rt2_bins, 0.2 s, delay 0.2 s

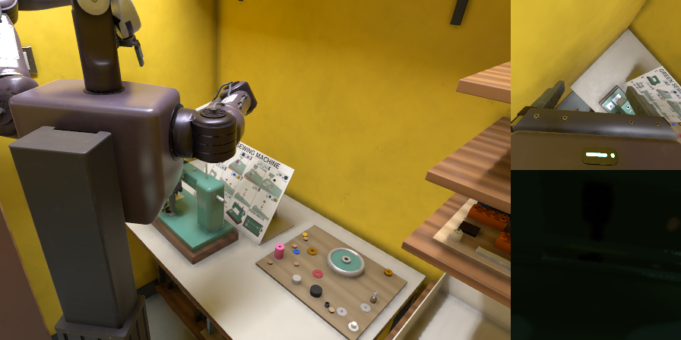R 382 13 95, 2 -1 -100, -46 -89 -1, 32. L 602 215 554, 39 -1 -92, -1 -100 1, 110. Base. Camera -601 -372 822, 87 7 -48, 11 -99 6

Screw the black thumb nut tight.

0 128 128 128 128 128 128 180 128 128 128 128 128 128 0 128 128 128
